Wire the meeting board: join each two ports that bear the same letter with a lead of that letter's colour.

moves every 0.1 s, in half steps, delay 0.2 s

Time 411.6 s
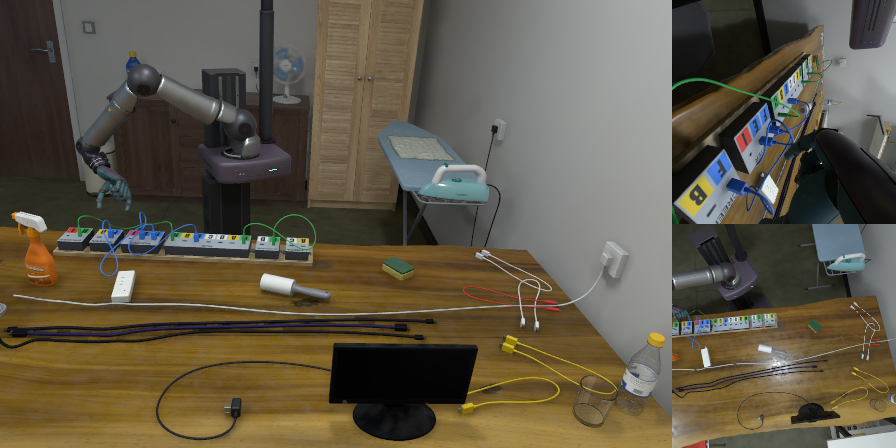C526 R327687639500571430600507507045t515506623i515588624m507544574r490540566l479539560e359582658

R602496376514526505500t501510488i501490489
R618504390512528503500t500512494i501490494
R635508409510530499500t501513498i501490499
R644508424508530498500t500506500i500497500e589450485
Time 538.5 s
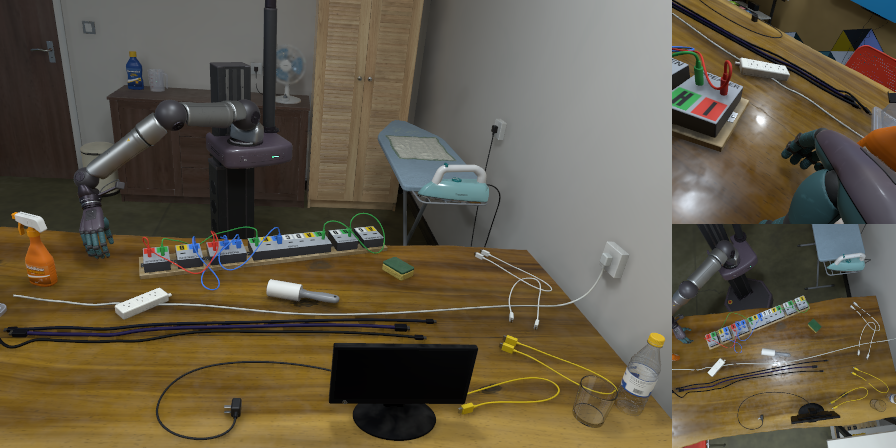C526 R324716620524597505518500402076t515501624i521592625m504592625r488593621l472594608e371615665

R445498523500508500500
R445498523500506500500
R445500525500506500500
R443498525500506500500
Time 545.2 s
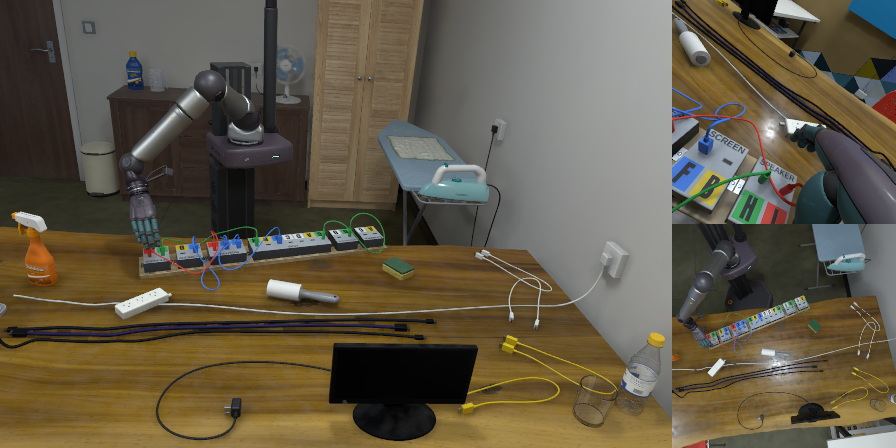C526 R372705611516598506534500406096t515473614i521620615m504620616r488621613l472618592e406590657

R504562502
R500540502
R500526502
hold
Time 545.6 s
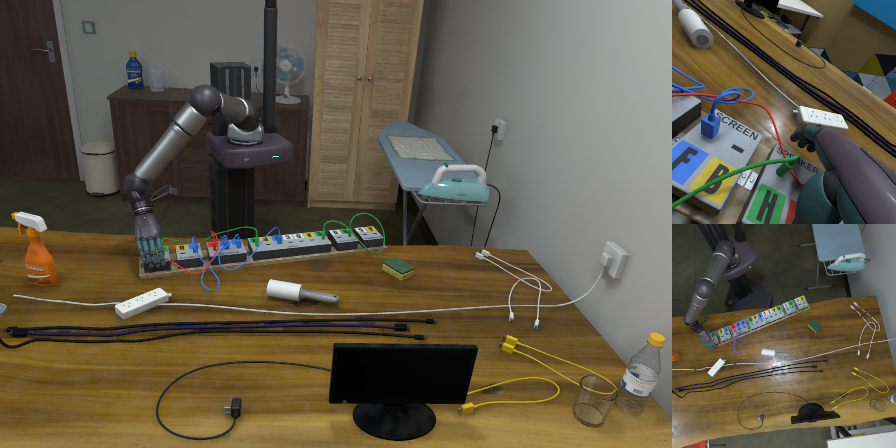C526 R372716611517598506534500406096t515473614i521620615m504620616r488621613l472618592e403599654

hold
R502500502
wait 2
Rt500508505i500489507m500488507r500489508l500489509
Rt500512508m500488508
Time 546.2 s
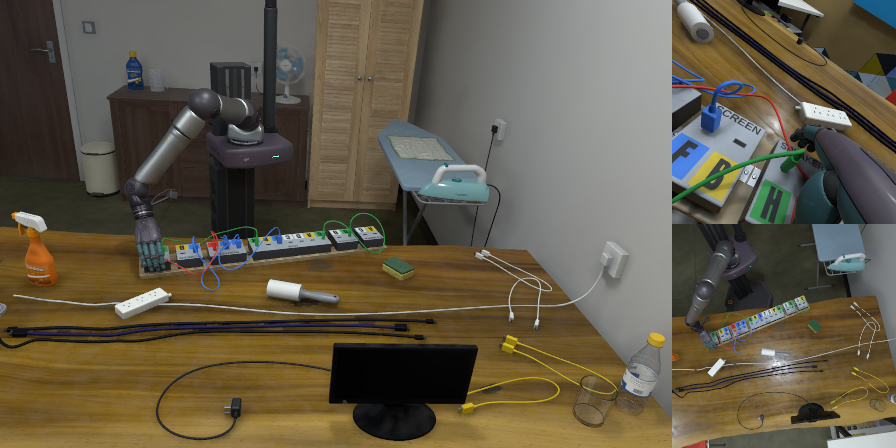C526 R373718611516598506534500406096t515473614i521620615m504620616r488621613l472618592e403600654

Ri500488507m500488507r500487507l500489508
Ri500489505m500488503r500486503l501491506
Rt500505502i500490504m500488502r500487501l501491505
Ri500502499m500489501r500487500l500501499
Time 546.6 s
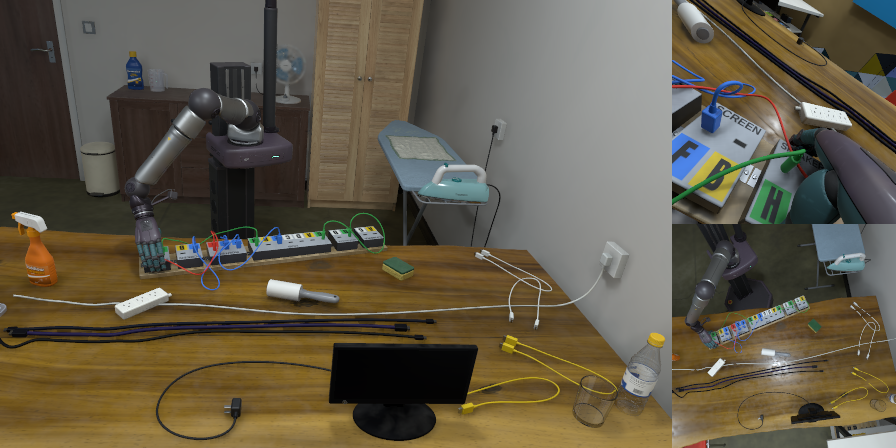C526 R372718611516598506534500406096t515483621i521608622m504608624r488608621l472606601e403600654

Rt500516505i500497501m500499501r500499500l500502499
Rt501541506i500486503m500494500r500502500
Rt502562502i499472505m500487501l500499500
Rt502565498i499468504m500481500r500488502l500496502
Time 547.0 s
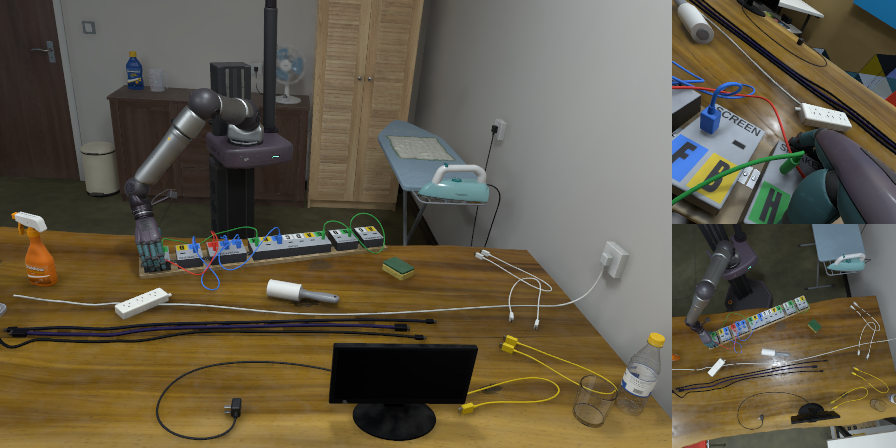C526 R372717611516598506534500406096t515486622i521607623m504603625r488603621l472606601e403600654

Ri499468504m500479500r500486502
Rl500498501
Rr501487502
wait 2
R502498500
R502494500
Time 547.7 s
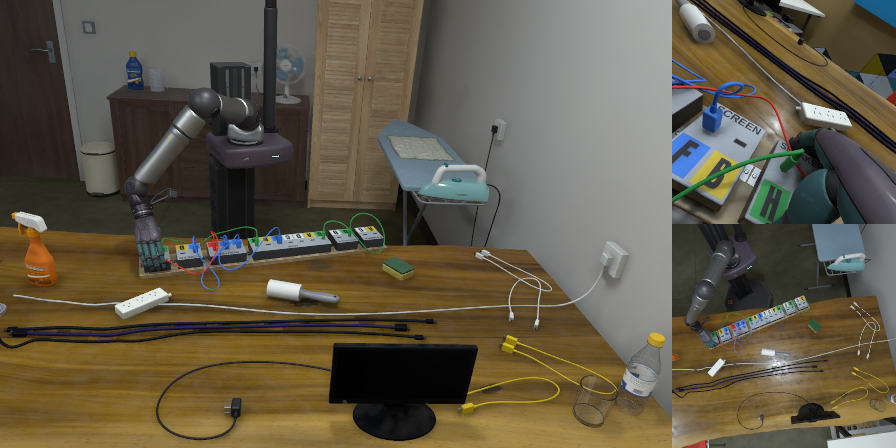C526 R372717611516598507535501406096t515491624i521604624m503603626r487603621l472605601e403600654

R502488500t501559497m501479500
R502484500
R498482502
R492484506498502500500
R483484511498504500500
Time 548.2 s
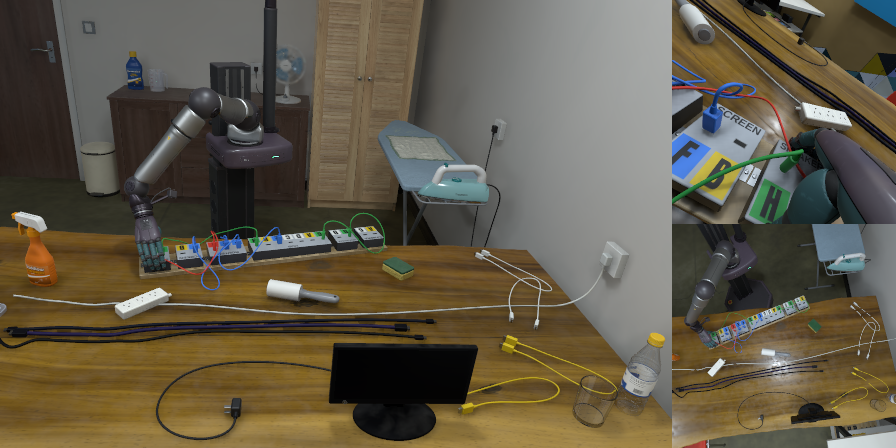C526 R372717611517598507535501406096t515491624i520604624m503603626r487603621l472605601e403599654

R471484518t503562495i500470504m501481500r501491502l500500501
R463484520498506502500
R457484520498508502500
R453486521
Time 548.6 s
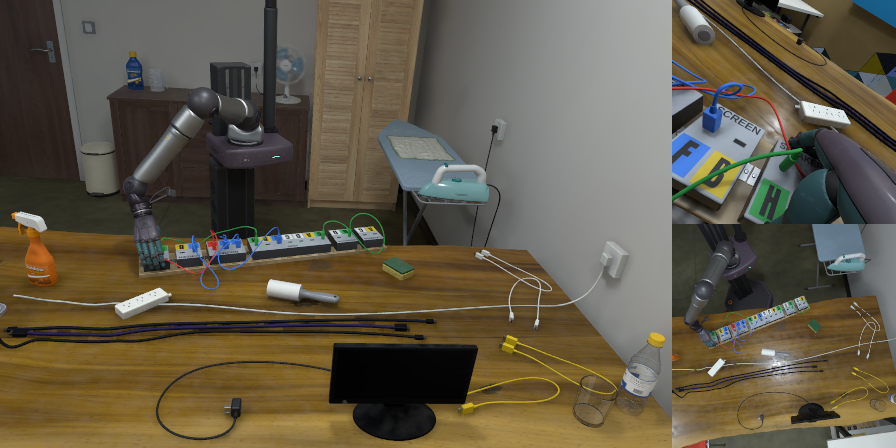C526 R370717613518598506534500406096t517493624i522605623m504604626r488604621l472606601e401599654

R451486519500508504500t501560494r499491502l500497502
R453486517500508504500
R457486512
R462486508r499491502l499496502
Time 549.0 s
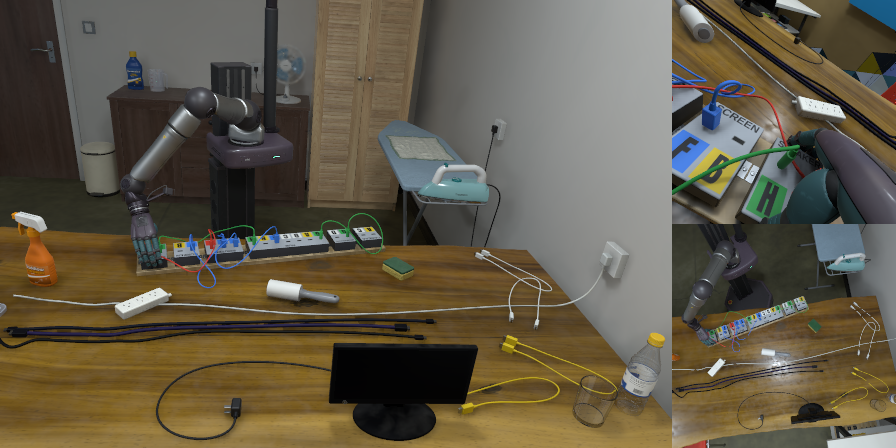C526 R367717616518598505533499406096t521494625i524606623m506605626r489605621l473606601e398599655

hold
hold
Rl499499501
hold
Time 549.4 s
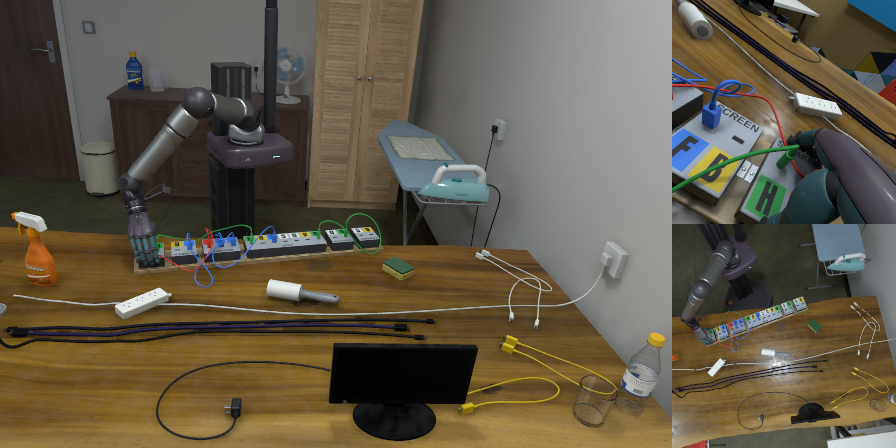C526 R365716617517598505532499405096t521494625i524606623m506605626r489605621l473605602e397600655

hold
Ri497469504l500497502
hold
hold
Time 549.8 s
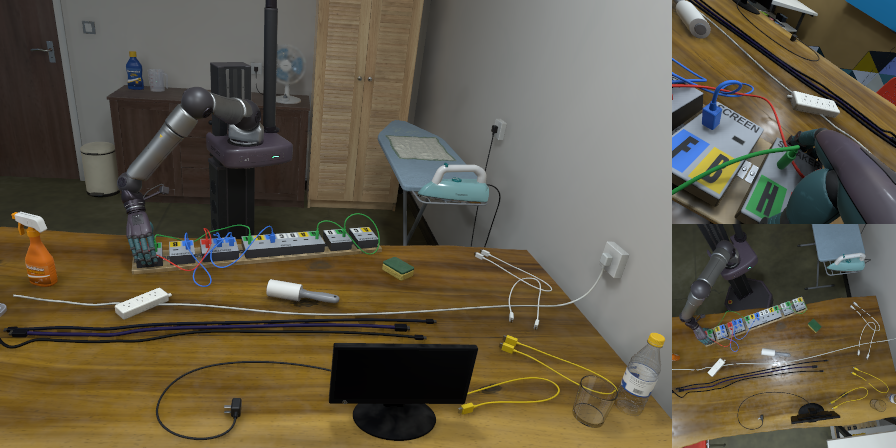C526 R363716617517598505532499405096t520494625i523606623m505605626r488605621l472606601e397600655

hold
hold
R484486501
R478486505502506502500
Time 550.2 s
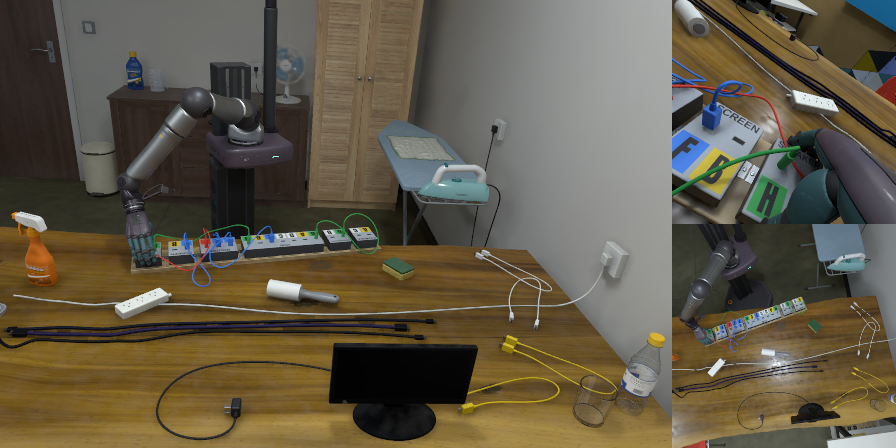C526 R363716617517598505532499405096t519494625i523606623m505605626r488605621l472605602e396600656

R466486510502508502500
R455486516502510502500
R443486523500510502500
R431486526500512502500
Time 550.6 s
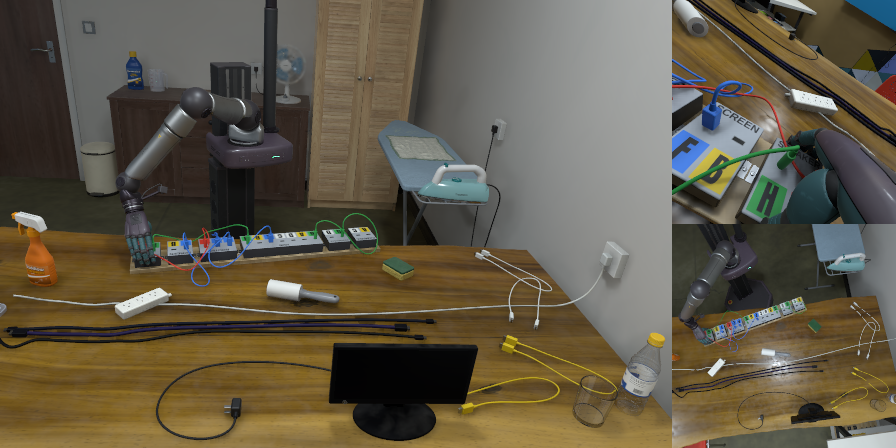C526 R361716618518598505531499405096t520494625i524606623m506605626r488605621l473606601e395600656

R423486526
R421488524502514504500
R421488524
R421488522502514502500
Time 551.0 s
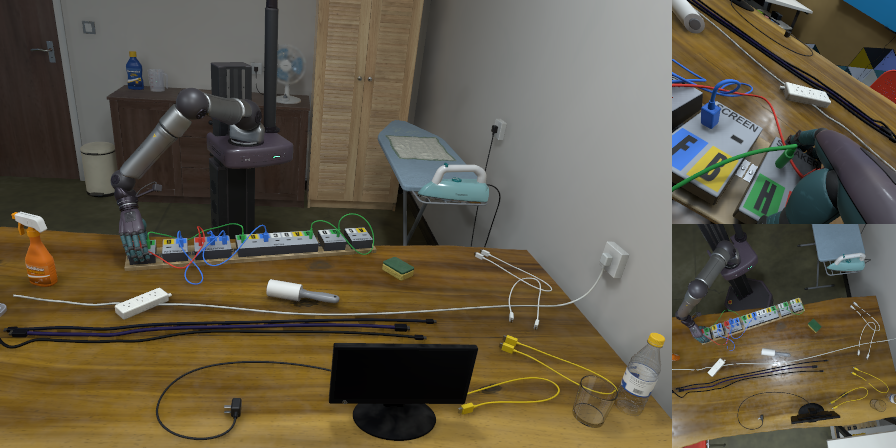C526 R354716622518598504529499404096t523495625i525607623m506605626r489605621l473605602e390602657

R417488524
R417488524500514502500
R417488522500514504500
R417488520t495558494l498497502
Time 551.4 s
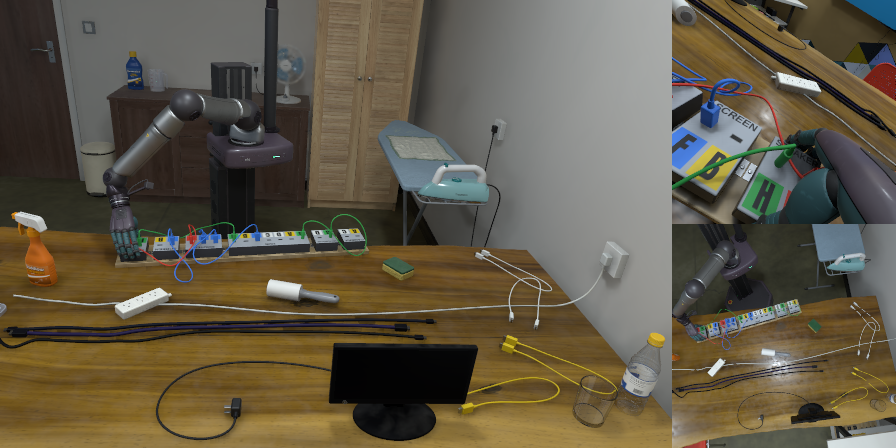C526 R344716626518598504526499403096t526495625i525607623m507605626r489605621l473605602e385604659

R417488518502512502500
R417488518502512502500
R417488518502512502500
R417490520502512502500l500497502
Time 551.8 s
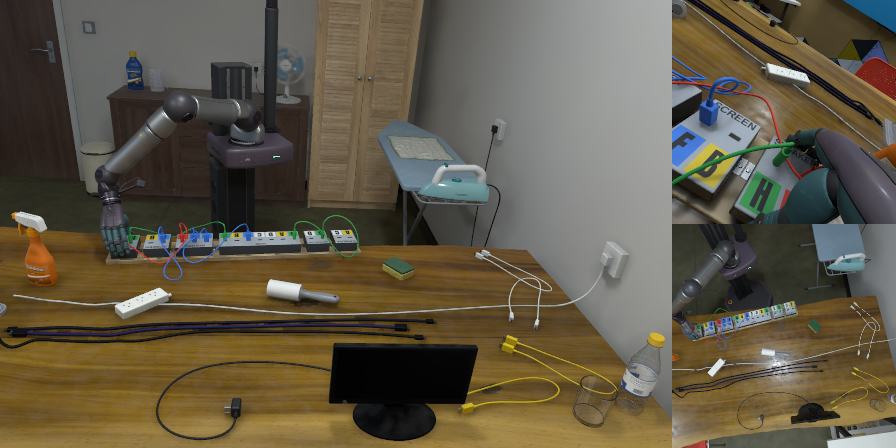C526 R335716628518598503523499403096t528495625i526607623m507605626r489605622l471603603e379606661

R417490520502512504500
R413490521502512504500
R413492521502512504500
R413492519t491557494l501498501
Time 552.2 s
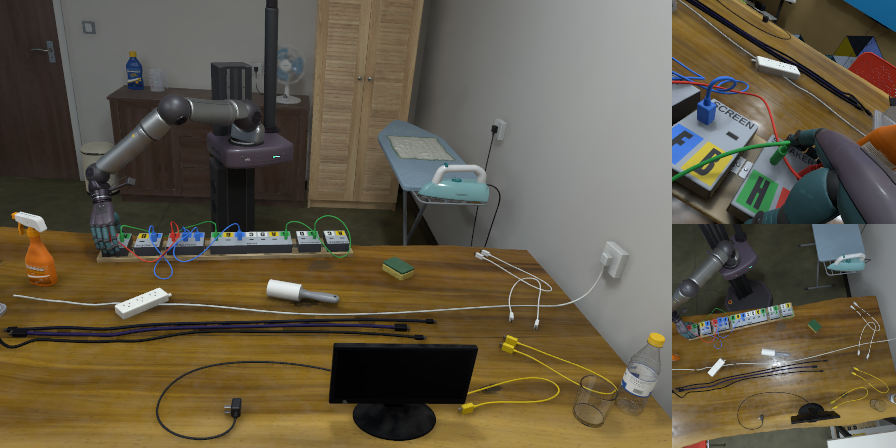C526 R328716630518598503522499402095t531496625i526607623m507606626r489605621l472601604e374609664

R413494519500512504500
R411496521502512504500
R411500523502514504500
R413502521r500495500
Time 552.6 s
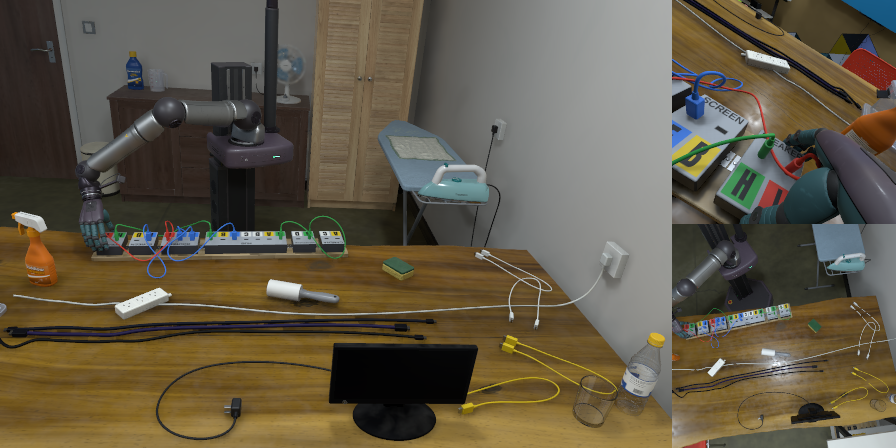C526 R317714631519598503520499402093t535502625i527611622m508610625r488597623l473599605e368613667

R417506522
R429508514502508504500t489549489i492455509m499490499r500497500l500497501
R450510505t491478500i498489499r500485499l500490503
R460498504502504502500t493453505i500513498m500507500r500498499l500495502
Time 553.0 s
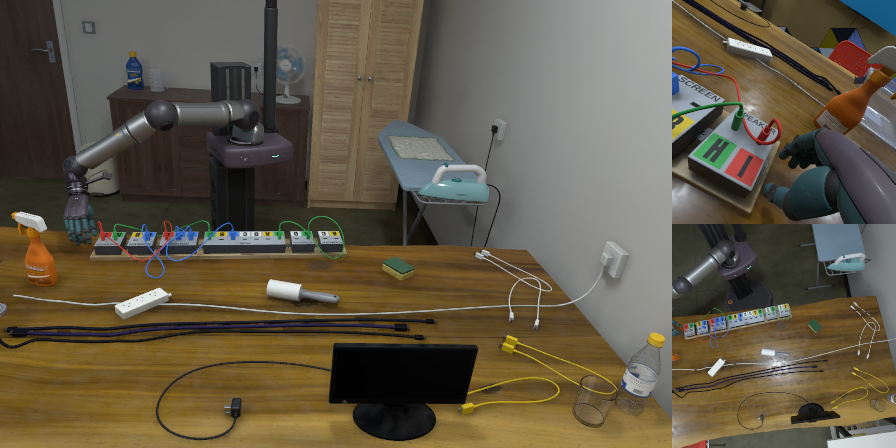C526 R302715635518598502515499401011t521553619i521575628m504582625r488593623l473597606e360619673

R472498507t495452504i500518497m500512500r500503499l500500501
R486498505
hold
Rt500497500m500501500
